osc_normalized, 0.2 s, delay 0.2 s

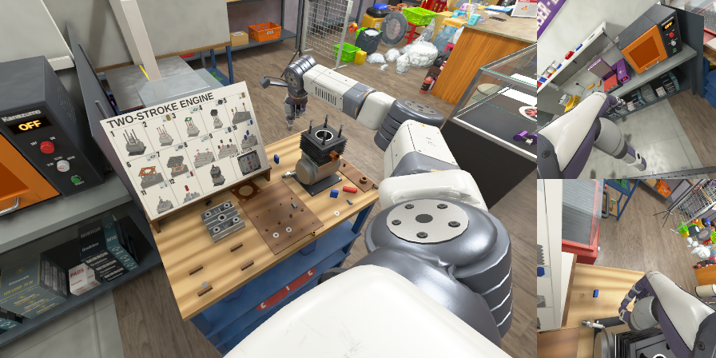R 570 -609 191, -17 15 -97, 71 -67 -23, 0, tips 16 38 121, 17 50 121, 6 43 72, -10 40 64, -21 39 58. L 394 467 516, 0 0 -100, -100 0 0, 96, tips 15 12 123, 21 -106 124, 4 -106 125, -13 -107 122, -28 -104 102. Base. Head -44 47. Camera 107 -55 686, 49 -48 -73, -70 -72 0

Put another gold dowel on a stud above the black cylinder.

[0.075, 0.051, -0.159, -0.004, -0.031, 0.236, 0.77, 0.000, 0.000, -0.006, 0.000, 0.000, 0.000, 0.000, 0.000, 0.000, 0.000, 0.000, 0.000, 0.000, 0.000, 0.000, 0.000, 0.000, 0.000, 0.000, 0.000, 0.000, -1.00, 0.000, 0.000, 0.000, 0.000, 0.000, 0.000, 0.000, 0.000, 0.000, 0.000, 0.000, 0.000, 0.000, 0.000, 0.000, 0.000, 0.000, 0.000, 0.000, 0.000]
